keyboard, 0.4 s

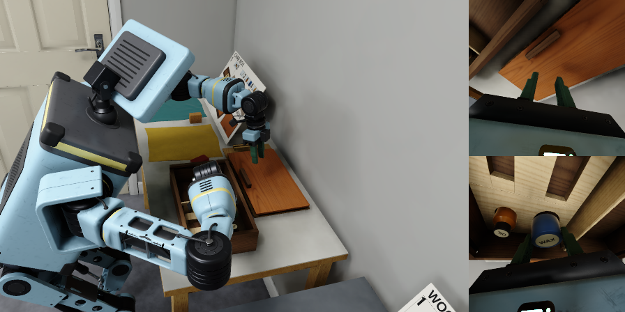R 40 854 905, 30 90 30, -71 1 70, 54. L 144 791 1120, 16 98 -11, 55 0 84, 34. Base. Camera 920, 4 58 82, 100 -7 0

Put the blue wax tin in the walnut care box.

R> d1 f15 w3 q1 j1 x10
